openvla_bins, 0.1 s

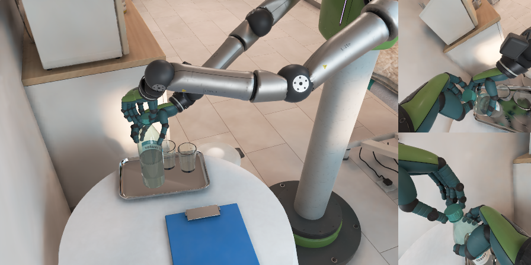R -156 21 1081, -19 93 -32, -98 -14 17, 59, tips 16 10 124, 21 81 125, 4 87 124, -12 88 121, -28 81 109. L -155 -40 1030, -1 77 64, 69 46 -55, 17, tips 24 -32 122, 25 -73 126, 3 -56 123, -12 -59 122, -28 -61 109. Camera 896, -1 -77 -64

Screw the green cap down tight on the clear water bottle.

128 128 128 128 128 128 117 128 128 128 128 128 128 128 128 128 128 128 128 128 128 128 128 128 128 128 133 133 2 128 128 128 128 129 127 128 128 128 128 128 128 128 128 128
